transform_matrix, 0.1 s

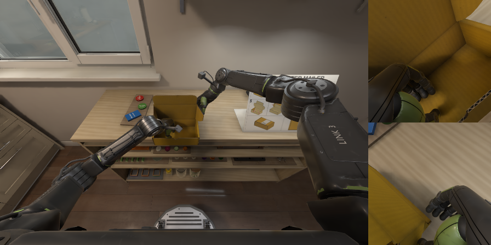R 560 -74 948, -61 28 -74, 78 35 -51, 46, tips 12 18 124, 21 79 125, 4 79 125, -13 80 122, -27 82 109. L 494 68 866, 1 -11 -99, -98 19 -3, 26, tips 14 -28 123, 21 -68 125, 4 -70 124, -12 -70 121, -27 -73 109. Base. Head 0 49. Camera 99 -1 1409, 66 0 -75, 0 -100 0
right matrix: -0.115 0.783 -0.611 0.560 0.894 0.350 0.281 -0.074 0.434 -0.514 -0.740 0.948; gripper: 0.046; thumb: 0.012 0.018 0.124; index: 0.021 0.079 0.125; middle: 0.004 0.079 0.125; ring: -0.013 0.080 0.122; little: -0.027 0.082 0.109
left matrix: -0.197 -0.980 0.010 0.494 -0.975 0.194 -0.110 0.068 0.106 -0.031 -0.994 0.866; gripper: 0.026; thumb: 0.014 -0.028 0.123; index: 0.021 -0.068 0.125; middle: 0.004 -0.070 0.124; ring: -0.012 -0.070 0.121; little: -0.027 -0.073 0.109
base: 0.000 0.000 0.000
head: -0.001 0.848

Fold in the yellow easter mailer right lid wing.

right matrix: -0.197 0.758 -0.621 0.551 0.871 0.426 0.244 -0.059 0.450 -0.493 -0.744 0.954; gripper: 0.053; thumb: 0.016 0.010 0.124; index: 0.021 0.078 0.126
left matrix: -0.190 -0.982 -0.008 0.490 -0.976 0.190 -0.106 0.070 0.105 -0.013 -0.994 0.848; thumb: 0.016 -0.027 0.124; middle: 0.004 -0.070 0.125; ring: -0.012 -0.071 0.122
